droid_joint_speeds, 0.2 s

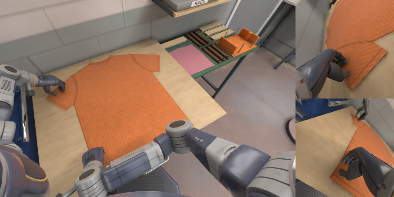R joints -36 40 -79 88 6 -91 81, 175 215 144, -5 -3 -100, 83 55 -6, 24, tips 15 27 125, 21 65 124, 4 67 124, -12 69 121, -28 71 109. L joints 56 63 -60 29 84 -69 -88, 551 513 145, 2 14 -99, -70 71 9, 24, tips 15 -29 123, 21 -67 124, 4 -71 124, -12 -69 122, -28 -71 109. Torso joints 659. Base. Head 0 57. Camera 101 1 775, 54 0 -84, 0 -100 0

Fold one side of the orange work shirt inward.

[-0.01, 0.02, 0.02, -0.04, 0.02, 0.03, -0.02, 0.78, 0.001, 0.026, -0.006, 0.002, -0.018, 0.003, 0.000, -0.007, 0.001, 0.000, -0.020, 0.000, 0.000, -0.020, 0.000, -0.02, 0.00, 0.00, 0.00, 0.00, 0.01, 0.02, 0.76, -0.002, -0.015, 0.001, -0.001, 0.008, 0.000, 0.000, 0.014, 0.006, 0.000, 0.016, 0.000, 0.000, 0.014, 0.000, 0.000, 0.000, 0.000, 0.00, 0.00, 0.00]
